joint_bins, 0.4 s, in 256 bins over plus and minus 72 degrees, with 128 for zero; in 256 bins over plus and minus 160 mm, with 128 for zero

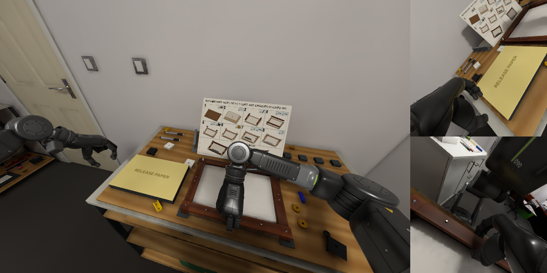R joints 76 31 -76 101 113 -100 -92, 344 -90 48, -2 0 -100, -96 27 2, 26, tips 15 25 124, 24 66 125, 6 66 125, -10 43 56, -22 42 51. L joints 86 73 -73 89 102 -64 -25, 522 398 136, 0 0 -100, -79 61 0, 40, tips 15 -19 124, 24 -74 126, 7 -74 126, -10 -40 66, -21 -39 60. Torso joints 228. Base. Head 0 30. Camera 136 2 531, 81 0 -59, 0 -100 0

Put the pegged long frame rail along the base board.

127 128 128 128 127 128 127 29 128 126 129 128 129 128 128 129 129 128 128 128 128 128 128 128 128 128 128 128 128 128 105 128 128 128 128 128 128 128 128 128 128 128 128 128 128 128 128 128 128 128 128 128
